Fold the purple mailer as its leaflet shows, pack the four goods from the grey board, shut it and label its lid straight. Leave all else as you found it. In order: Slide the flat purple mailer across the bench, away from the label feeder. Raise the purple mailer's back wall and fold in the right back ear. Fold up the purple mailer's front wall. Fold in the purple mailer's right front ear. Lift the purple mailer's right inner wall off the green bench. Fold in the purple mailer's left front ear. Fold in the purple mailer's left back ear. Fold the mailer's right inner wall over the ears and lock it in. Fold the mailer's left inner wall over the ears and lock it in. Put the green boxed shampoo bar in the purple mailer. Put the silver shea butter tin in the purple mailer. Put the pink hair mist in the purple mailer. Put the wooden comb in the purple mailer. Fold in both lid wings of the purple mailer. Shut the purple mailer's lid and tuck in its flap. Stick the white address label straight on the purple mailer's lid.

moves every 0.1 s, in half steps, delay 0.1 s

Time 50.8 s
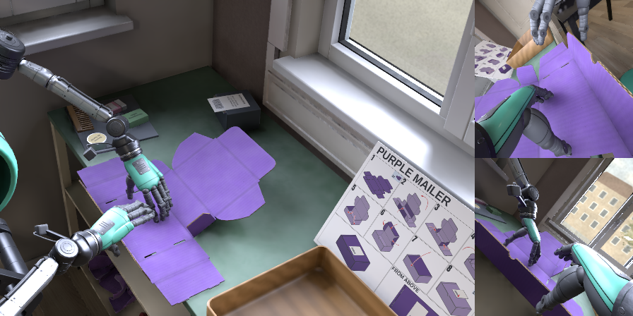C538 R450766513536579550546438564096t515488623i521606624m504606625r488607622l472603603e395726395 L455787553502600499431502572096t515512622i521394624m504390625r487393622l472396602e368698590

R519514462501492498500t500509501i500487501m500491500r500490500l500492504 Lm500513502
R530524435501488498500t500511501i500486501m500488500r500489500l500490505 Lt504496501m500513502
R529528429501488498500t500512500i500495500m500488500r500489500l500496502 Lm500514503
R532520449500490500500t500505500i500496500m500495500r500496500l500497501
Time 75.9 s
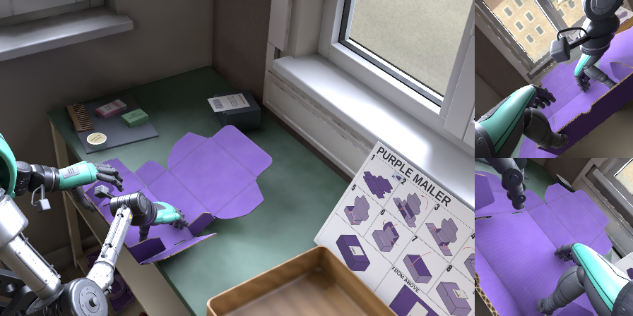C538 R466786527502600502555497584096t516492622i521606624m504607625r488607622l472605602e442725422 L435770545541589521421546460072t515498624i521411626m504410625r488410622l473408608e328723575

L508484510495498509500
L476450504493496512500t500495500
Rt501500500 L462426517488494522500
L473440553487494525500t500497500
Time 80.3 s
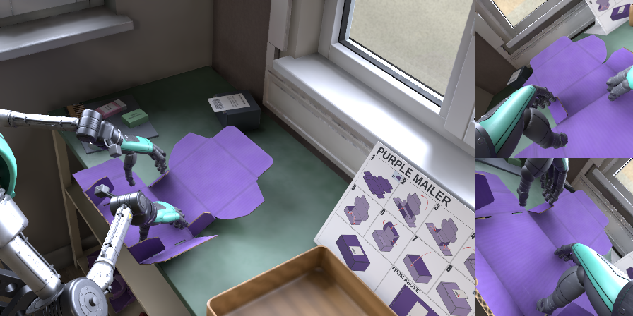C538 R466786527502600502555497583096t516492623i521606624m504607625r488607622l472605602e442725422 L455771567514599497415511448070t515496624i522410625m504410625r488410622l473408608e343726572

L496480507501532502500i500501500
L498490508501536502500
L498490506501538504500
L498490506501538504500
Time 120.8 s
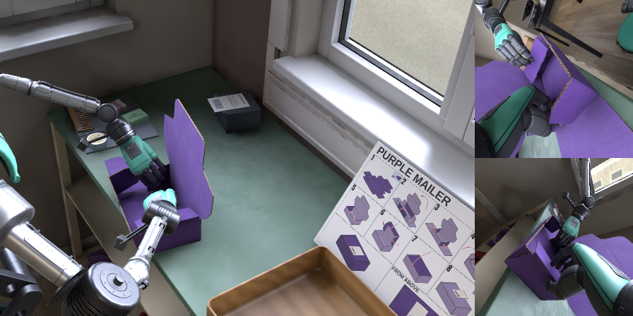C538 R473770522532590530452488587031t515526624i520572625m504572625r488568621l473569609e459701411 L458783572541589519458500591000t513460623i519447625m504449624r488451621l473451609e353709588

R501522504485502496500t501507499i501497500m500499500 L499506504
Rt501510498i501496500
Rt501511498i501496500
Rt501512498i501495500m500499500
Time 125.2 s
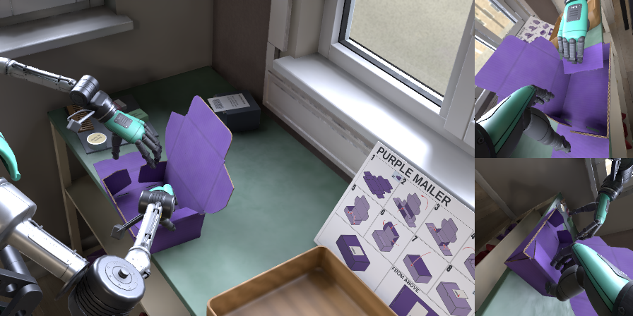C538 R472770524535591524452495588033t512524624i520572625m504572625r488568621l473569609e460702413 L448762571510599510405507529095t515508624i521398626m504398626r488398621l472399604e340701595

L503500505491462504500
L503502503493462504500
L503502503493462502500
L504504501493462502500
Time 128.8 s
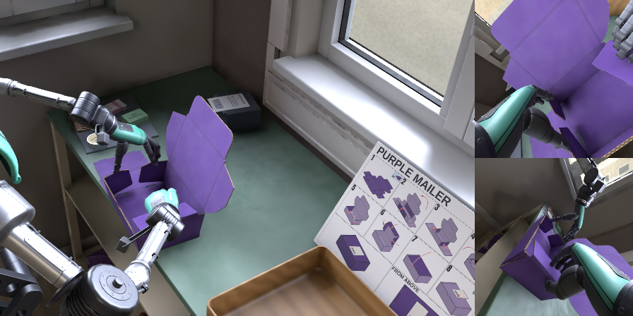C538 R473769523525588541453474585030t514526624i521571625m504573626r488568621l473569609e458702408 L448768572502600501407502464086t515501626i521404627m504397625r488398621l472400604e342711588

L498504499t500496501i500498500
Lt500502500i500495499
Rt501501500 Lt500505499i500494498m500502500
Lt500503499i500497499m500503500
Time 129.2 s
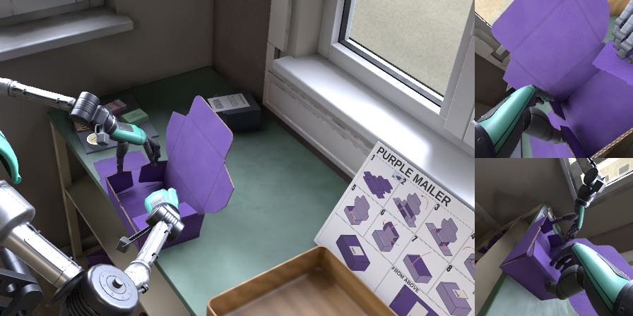C538 R473769523525588541454474585031t514526625i521572625m504573626r488568621l473569609e458702408 L448768572502600501407502464080t515496627i521404627m504398625r488398621l472400605e342711588

hold
Lt500503500m500502500
Lt500501500r500505500l500502501
Lt501491501i500501500m500505501
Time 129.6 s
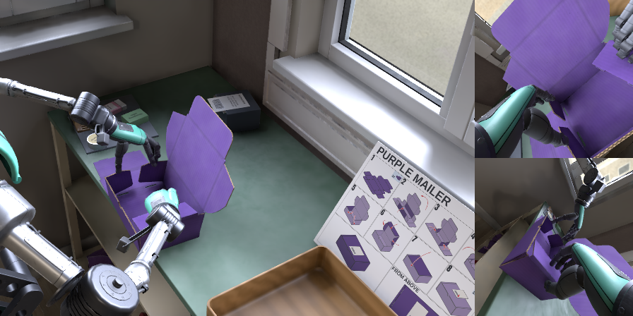C538 R473769523525588541453474585031t515526625i521572625m504573626r488568621l473569609e458702408 L448768572502600501407502464084t514500626i521405627m504398625r488398621l472400605e342711588

L499506498500502500500t501477501i500507501m500508501
L499508498500504500500t502471499i500510501m500510500
L499510498m500509500
L499508498498504501500t501487497i500503499m500508500r500502500l500501501
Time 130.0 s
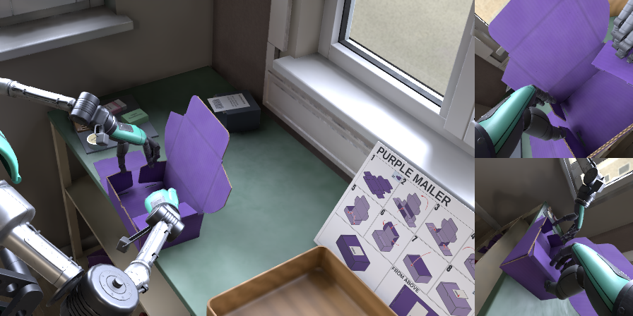C538 R473769523525588541453474585031t515526625i521572625m504573626r488568621l473569609e458702408 L448768572503600501406503465057t515481627i521415629m504402625r488403621l472403606e342711588

L499508498t499515498i500499497m500514500r500515500l500511503
L499508498499504502500t499518499m500515500
Li501495497m501515500
Li501498498m501511500l500504500
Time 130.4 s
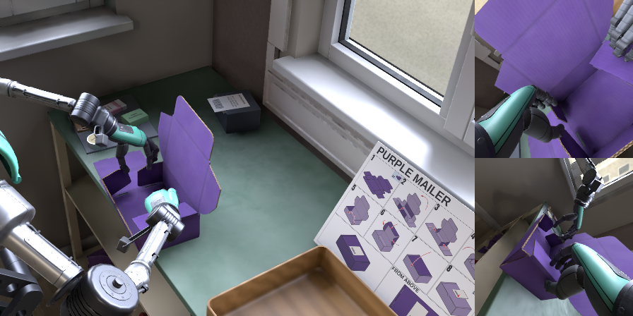C538 R473769523525588541454474585031t515526625i521572625m504573626r488568621l473569609e458702408 L448769572503600501405503468050t515482625i520420627m504415625r488415622l473412609e342711588

R500500500 L500500500500500500500l500502500
L498502499i500501499m500503500
L496504499500502500500m500499500
L496506499m500497500
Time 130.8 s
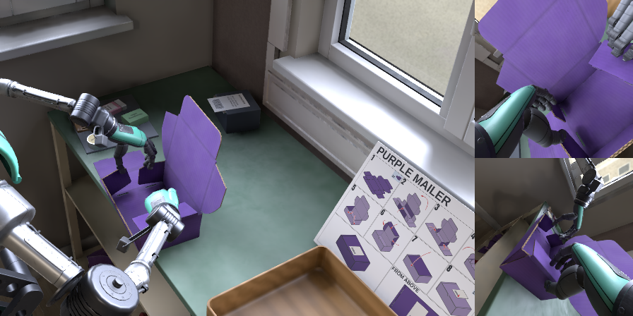C538 R473769523525588541453474585031t515526625i521572625m504573626r488568621l473569609e458702408 L448769572503600501405503468051t515488624i521418625m504426625r488418621l473415609e342711588

L498506499499504502500m500495501
L500508500m499494501
L500508500500504500500m499493502
Lm499491502
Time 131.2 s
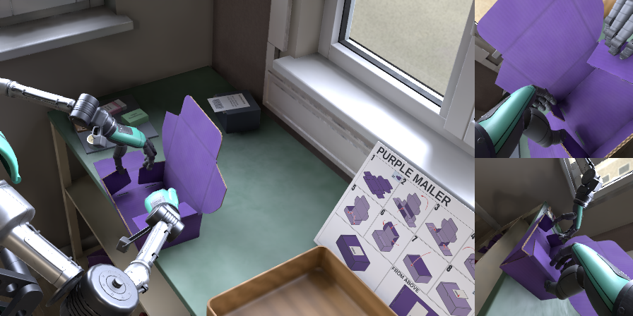C538 R473769523525588541454474585031t515526625i521572625m504573626r488568621l473569609e458702408 L448770571503600501405503470051t515488624i521418625m504426623r488418621l473415609e341711588

Lm500489503
L500506500498500501500m500488503
Lm500489503
Lm500489502
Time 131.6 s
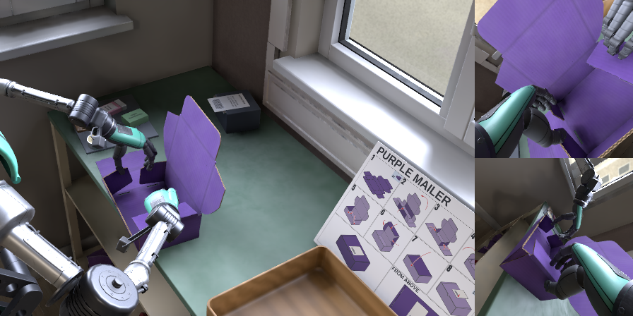C538 R473769523525588541454474585031t515526625i521572625m504573626r488568621l473569609e458702408 L448770571504600501404504471053t515488624i521418625m504422624r488418621l473415609e341711588

Lm500490502
L499504502m501491502
L498482501500496500500
L496462499501490496500
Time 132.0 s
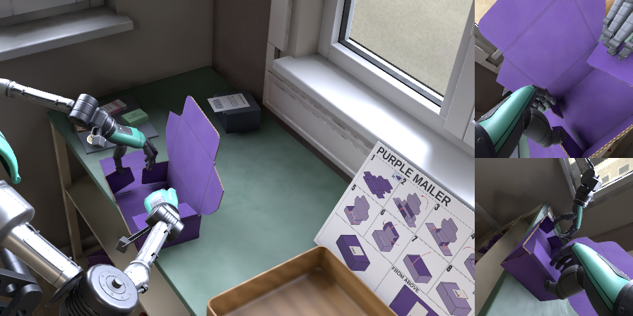C538 R473769523525588541454474585032t516526625i521572625m504573626r488568621l473569609e458702408 L448770571504600501404504471056t515488624i521418625m504417625r488418621l473415609e341711588

L493464494502484492500m500499500
L490480491505480489500m500505499
L488490493506478487500m499507499
L489492493506478487500
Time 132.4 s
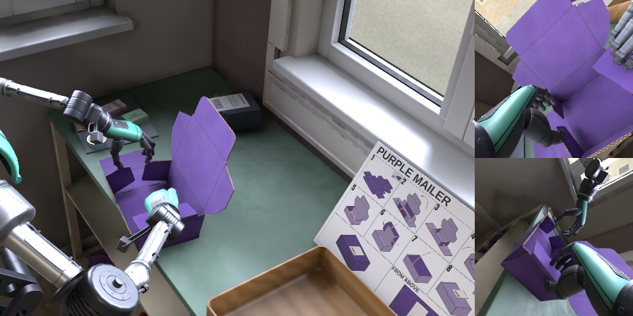C538 R473769523525588541454474585032t516526625i521572625m504573626r488568621l473569609e458702408 L446764570509599505409510460057t515488624i521418625m504414626r488418621l473415609e338712587

L493494496504486493500
hold
hold
L500500500500500500500
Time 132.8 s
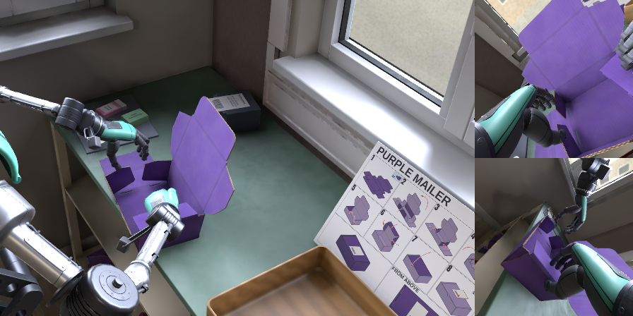C538 R473769523525588541454474585031t516526625i521572625m504573626r488568621l473569609e458702408 L445762570514599508413516453055t515488624i521418625m504418626r488418621l473415609e337714586

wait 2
Lt500506500i500492499m500497499r500499500
Lt498521499i500477496m500485498r499491500l500497499
Lt499535493i500466490m500472494r500478497l499485495
Lt499538485i500462483m500459485r500467491l498474488
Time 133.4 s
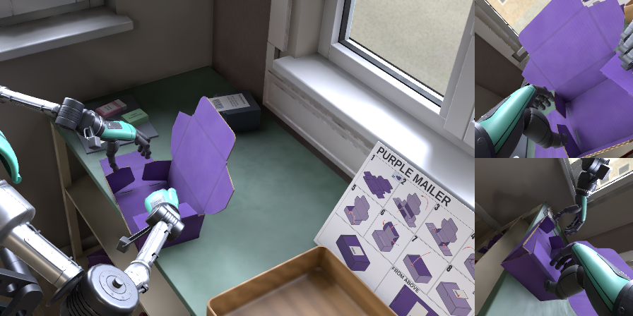C538 R473769523525588541454474585031t516526625i521572625m504573626r488568621l473569609e458702408 L445762570514599508413516453094t514508623i521396621m503403624r487408621l472410608e337714586

Lt501526485m501470487r500467487l497468479
Lt500513489r500473486l499479484
Lt501505495i500496497m500492495l500488489
Lt501502497m500496497l499493493
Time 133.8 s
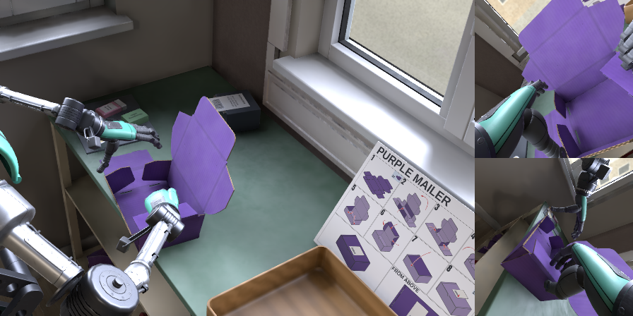C538 R473769523525588541454474585031t516526625i521572625m504573626r488568621l473569609e458702408 L445762570514599508413516453096t514534608i521371608m504373611r487373607l470380589e337714586

L501502498
L495518495t500501499
L490534491500502500500
L495542495
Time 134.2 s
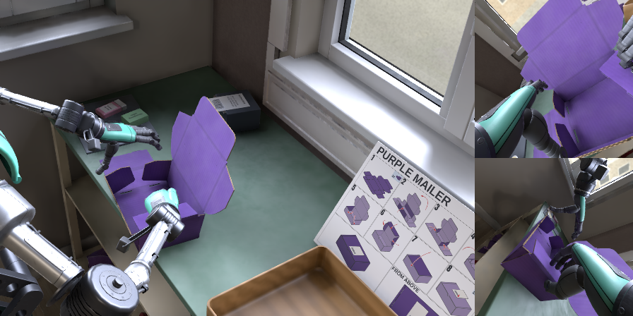C538 R473769523525588541454474585031t516526625i521572625m504573626r488568621l473569609e458702408 L445765569514599508413516453096t515536606i521370607m504370608r487369605l469375583e337714585

L504542501
L508534502
Ri500499500 L508524502
L503516503
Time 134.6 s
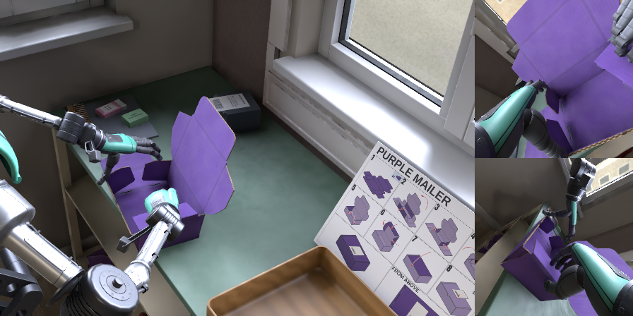C538 R473769523525588541454474585031t516526625i521572625m504573626r488568621l473569609e458702408 L445773569514599508413516453096t515536606i521370607m504370608r487369605l469375583e337717583

L501514502e501498502
L499516502
L499518502
L501518502
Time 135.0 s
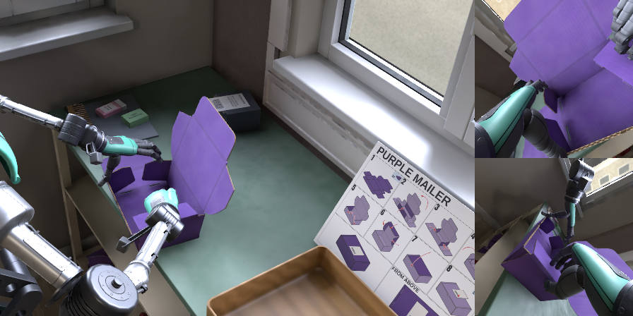C538 R473769523526588541454474585032t516526625i521572625m504573626r488568621l473569609e458702408 L445774569513599507413515453096t515537606i521370607m504370608r487369605l469375583e338717583

Lt501499500
hold
hold
L499508504497500505500
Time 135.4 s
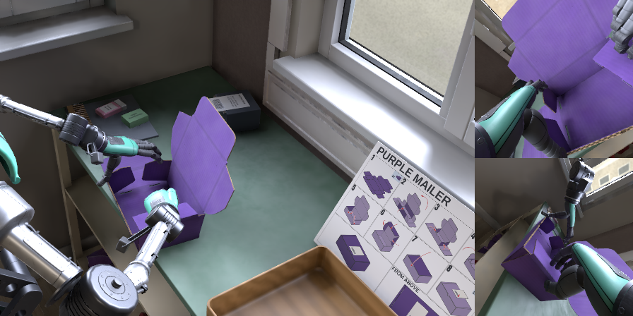C538 R472769523525588541454474585032t515526625i521572625m504573626r488568621l473569609e458702408 L446774569512599506412513454096t515537605i521370607m504370608r487369605l469375583e338717583

L499500504492500514500t501498502
L501498502t501498502
L500500500499500504500t500499501
hold
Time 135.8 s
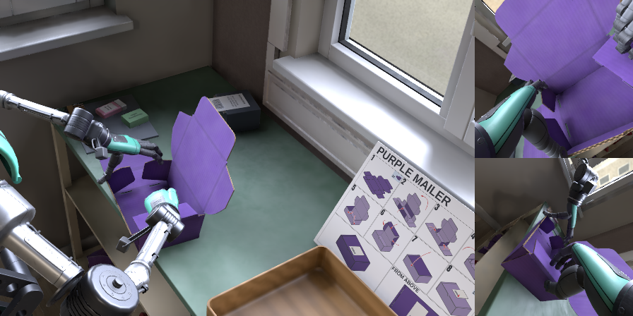C538 R473769523525588541453474585032t515526625i521572625m504573626r488568621l473569609e458702408 L445774569505600503412506453096t516536606i521370607m504369607r487369605l469375583e340716584

Lt500501500
Lt500498503i500503503m500505504r500504503l501502503
L499506502t500492507i500509507m500510508r500509507l502507508
L499510502t500489509i500512510m500513511r500513510l503510511
L498510501499498502500t500496504i500512509m500514510r500512509l502510510
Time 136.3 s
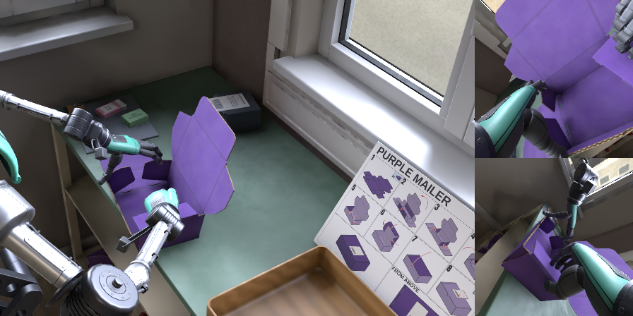C538 R473769523525588541453474585032t515526625i521572626m504573626r488568621l473569609e458702408 L445774569506600503412506453096t515534609i521374610m504369609r488373608l470377587e340716584

L498512501498498501500t500504496i500512508m501516510r500512508l501511509
L498512501i500513507m501518510r500512507l500511508
L496512499497500503500i500506504m501517510r500505503l500504503
L497512497i500505502m501517509r500505503l500504503
